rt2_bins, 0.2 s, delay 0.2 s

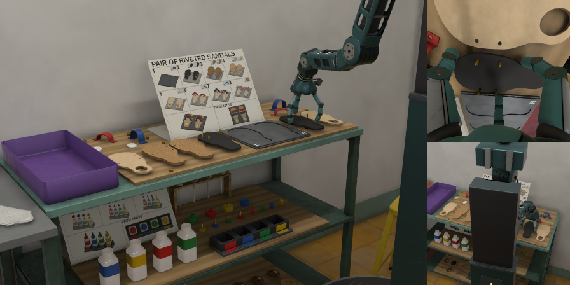R 491 -142 42, -1 0 -100, -85 53 1, 123, tips 0 -85 152, 47 27 153, -60 35 153. Base. Camera -789 1490 636, 70 -64 -32, -68 -73 -1

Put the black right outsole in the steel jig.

0 128 128 127 128 128 128 45 128 128 128 128 128 128 128 128 128 128 128 128
